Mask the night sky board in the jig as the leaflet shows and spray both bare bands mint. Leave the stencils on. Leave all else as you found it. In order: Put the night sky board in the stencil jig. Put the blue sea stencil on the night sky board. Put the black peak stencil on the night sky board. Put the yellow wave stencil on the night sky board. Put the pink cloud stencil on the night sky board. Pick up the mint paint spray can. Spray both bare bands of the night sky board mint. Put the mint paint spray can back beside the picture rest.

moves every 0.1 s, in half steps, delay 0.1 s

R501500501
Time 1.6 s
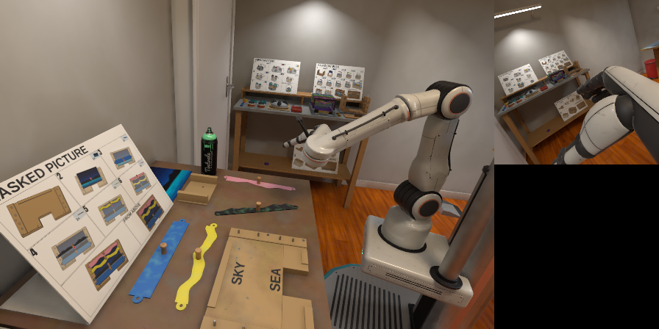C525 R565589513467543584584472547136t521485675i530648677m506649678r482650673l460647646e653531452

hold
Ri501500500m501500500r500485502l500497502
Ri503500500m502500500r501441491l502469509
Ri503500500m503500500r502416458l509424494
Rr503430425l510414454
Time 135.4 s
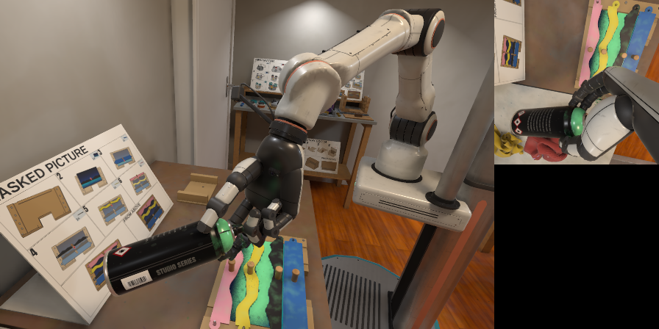C525 R493574332444542428521590537056t523522677i535601679m509598679r485551610l469560572e602490430

R498498474
R498496474
R496496473
R498496472
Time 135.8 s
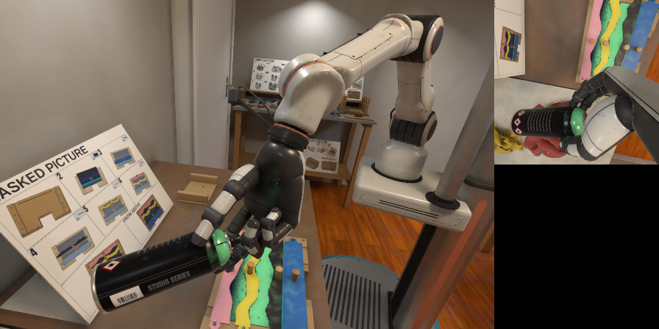C525 R493574326444542428521590537056t523522677i535601679m509598679r485551610l469560572e600494426

R498498472
R498496472
R496496473
R497496470
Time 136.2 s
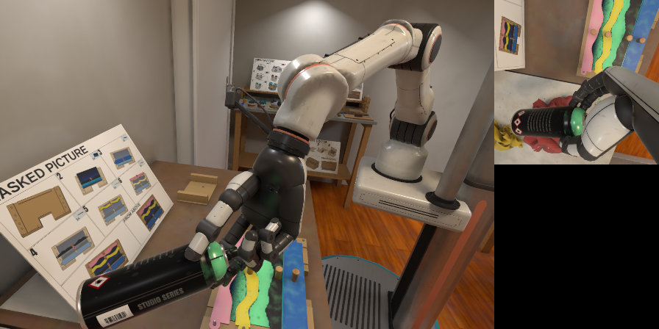C525 R492574320444542428521590537056t523522677i535601679m509598679r485551610l469560572e598498422

R498496466
R498496466
R498496480497500503500
hold
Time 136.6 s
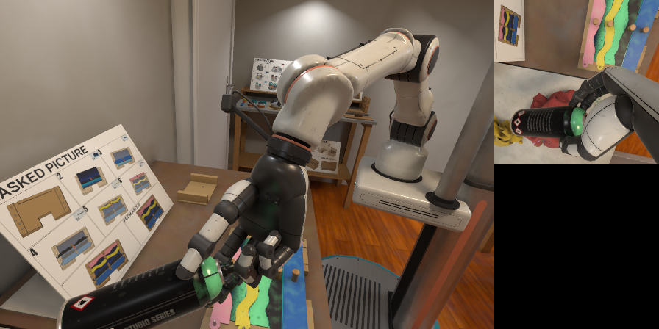C525 R491574312444542428521590537056t523522677i535601679m509598679r485551610l469560572e596505417

hold
R503494503
hold
hold
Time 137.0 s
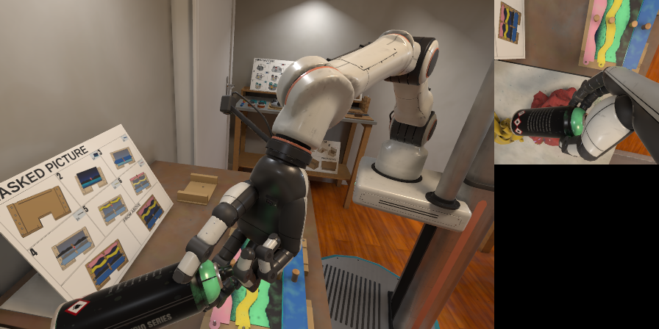C525 R490574311444541428520591536056t523522677i535601679m509598679r485551610l469560572e595505417

R480496511
R460494522500500500500
R447494531
R448494530
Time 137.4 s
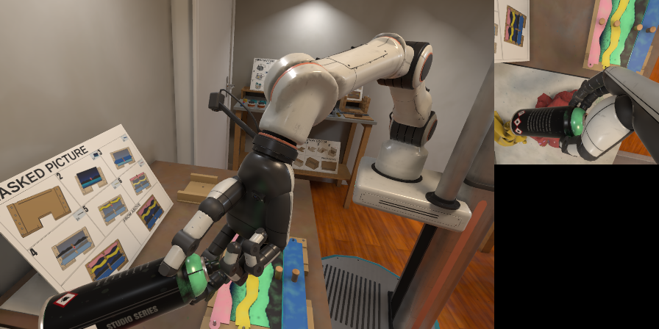C525 R485574314445542428521591537056t523522677i535601679m509598679r485551610l469560572e593507417

R460494533
R474494536
R489494535
R501496533
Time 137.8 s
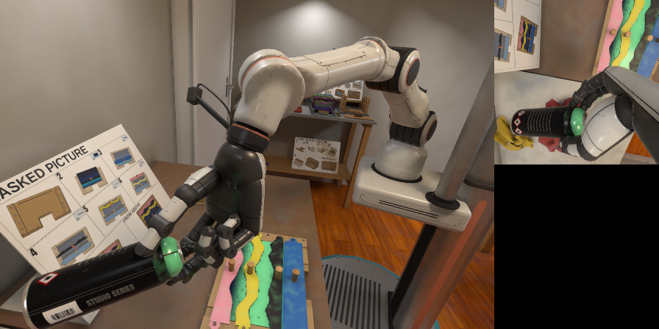C525 R476573321445542428521591537056t523522677i535601679m509598679r485551610l469560572e588511419

R506496530
R508496531
R508496531
R506496530
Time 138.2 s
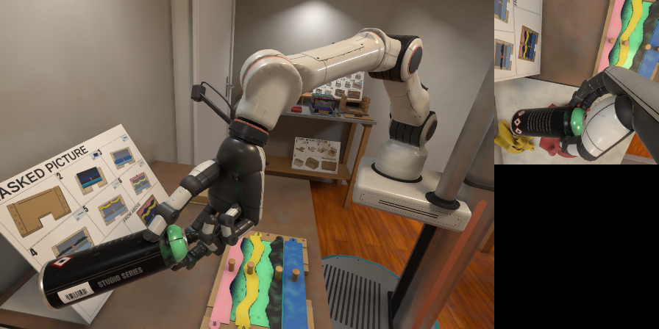C525 R477573328444541428521591536056t523522677i535601679m509598679r485551610l469560572e590504423

R506496530
R506496530
R506496530
R508496529
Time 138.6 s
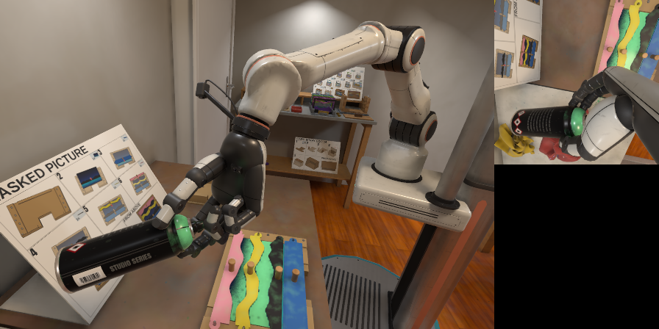C525 R478573334444542428521591536056t523522677i535601679m509598679r485551610l469560572e592499427

R506496530
R506496530
R506496530
R506496530
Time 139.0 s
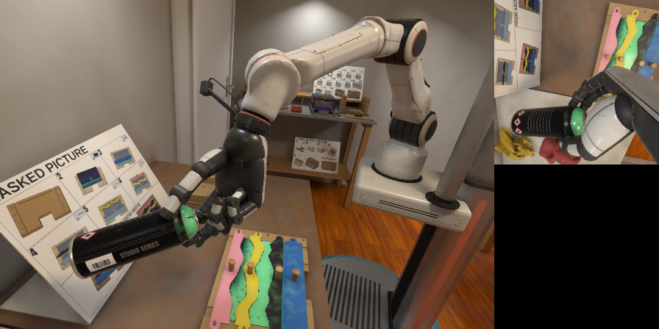C525 R479573340445541428521591536056t523522677i535601679m509598679r485551610l469560572e594495431

R506496530
R506496530
R506496530
R506496530
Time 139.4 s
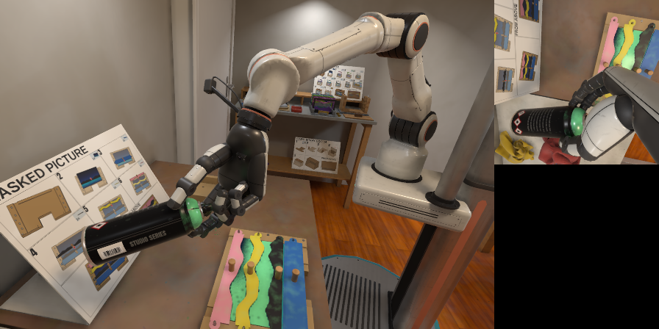C525 R480573346445541428521591536056t523522677i535601679m509598679r485551610l469560572e596492434

R508498529
R506496530501500501500
R506496530
R506496530
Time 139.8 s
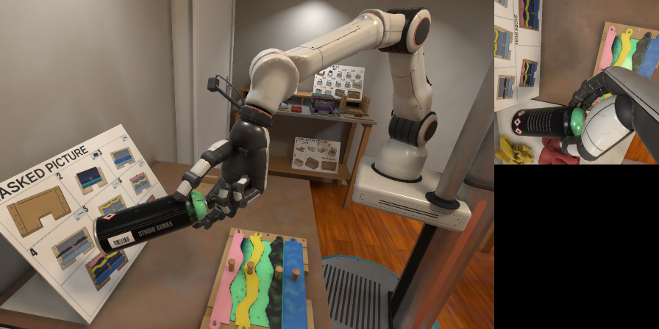C525 R481573353445542428521591537056t523522677i535601679m509598679r485551610l469560572e598489437

R506496530
R506496530
R506496530
R506498530
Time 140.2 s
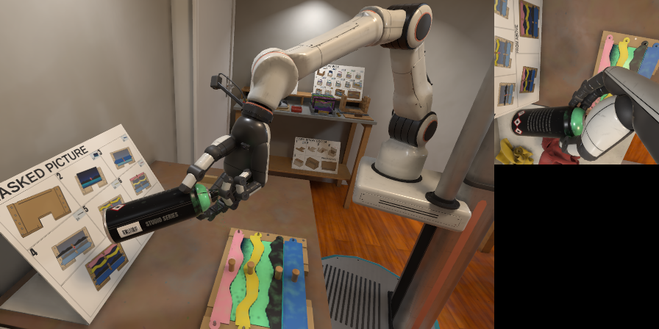C525 R482573359445542428521591537056t523522677i535601679m509598679r485551610l469560572e599486441

R508496529
R508494529
R506498530
R505496531
